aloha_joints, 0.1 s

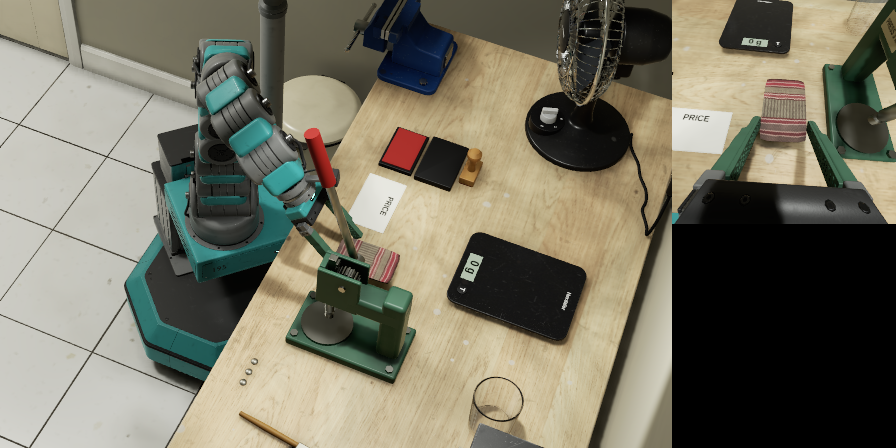R joints 18 1 -2 16 -141 -31 -53, 542 71 935, 46 48 -75, 71 -70 -1, 68. Torso joints 193. Camera 1593 -474 2512, -55 27 -79, 38 92 5
[0.316, 0.018, -0.026, 0.271, -2.454, -0.534, -0.924, 0.85, 0.193]

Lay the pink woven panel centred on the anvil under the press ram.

[0.359, 0.043, -0.006, 0.250, -2.474, -0.546, -0.963, 0.72, 0.193]
